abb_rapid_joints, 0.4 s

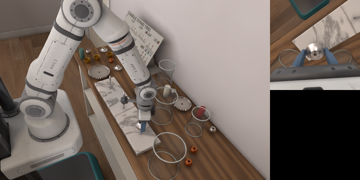R joints 20 24 129 0 26 6, 434 -138 112, 0 0 -100, 44 90 0, 57. Torso joints 480. Base. Camera 117 -595 865, 36 62 -70, 89 -45 6
MoveAbsJ [20.2,24.3,129.1,-0.1,26.5,6.1], vmax, fine, tool0;
g_MoveTo 57.1;
Set_torso [480.4];
Set_base [0.0,0.0,0.0];

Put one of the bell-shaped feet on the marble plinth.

MoveAbsJ [20.2,31.9,129.3,0.0,18.7,6.1], vmax, fine, tool0;
g_MoveTo 51.3;
